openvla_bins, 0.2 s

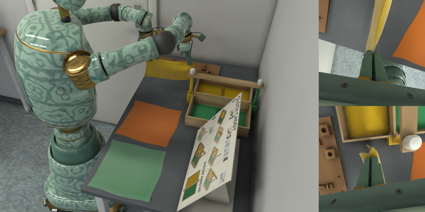R 149 -219 1418, 22 75 62, -17 66 -73, 2. L -47 -241 1443, 11 76 65, -17 65 -74, 3. Base. Camera 971, 0 -75 -66

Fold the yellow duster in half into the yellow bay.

138 119 112 127 120 112 12 135 127 103 128 118 115 12 128 128 128
